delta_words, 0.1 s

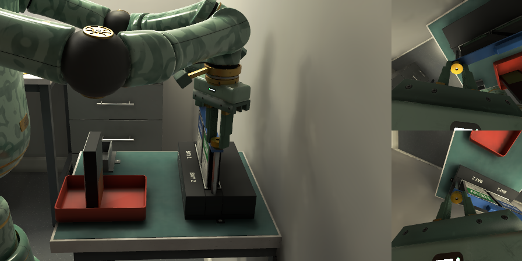R 61 352 793, 0 100 -1, -66 1 75, 26. L 37 356 1042, 0 100 2, -55 1 -83, 26. Base. Camera 1356, 2 39 92, 100 -5 0

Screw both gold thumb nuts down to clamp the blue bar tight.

R left 2 down 1 away 1 open 24 L left 1 down 1 near 3 tipaway 0 open 24
